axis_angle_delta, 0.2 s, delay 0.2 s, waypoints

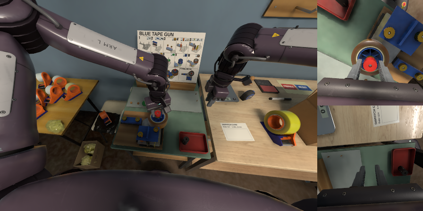R 483 -207 1033, 0 -1 -100, -100 0 0, 25. L 432 41 971, 0 0 -100, -42 91 0, 41. Base. Head 6 53. Camera 130 6 1438, 60 6 -80, 10 -100 0

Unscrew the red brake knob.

right position: 0.1 0.0 0.0
left position: 0.0 0.0 0.0; rotation: -0.37 -0.92 -0.13 0.1; gripper: 2.3
base: 0.0 0.0 0.0
head: 0.1 0.0
